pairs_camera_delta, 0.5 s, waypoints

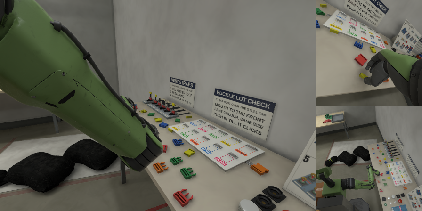R -45 182 696, 1 95 32, 100 -1 0, 23, tips 15 28 125, 24 66 125, 6 66 125, -10 40 66. Base. Camera 439, 1 -95 -32

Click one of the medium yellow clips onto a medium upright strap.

position x=+2 y=+26 z=+9 rotation rx=+0.0 ry=+0.0 rz=+1.2 grip=-1 thumb thumb_x=+0 thumb_y=+0 thumb_z=+0 index index_x=+0 index_y=+0 index_z=+0 middle middle_x=+0 middle_y=+0 middle_z=+0 ring ring_x=+0 ring_y=+0 ring_z=+0 | base forward=+0 left=+0 turn_left=+0.0
